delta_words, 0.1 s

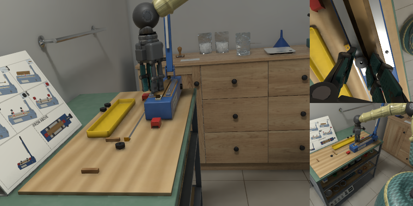R -31 251 1086, 0 100 0, 70 0 -72, 32. Base. Camera 353, -3 28 96, 100 10 0

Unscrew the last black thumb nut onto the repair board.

R right 0 close 19 B500500500
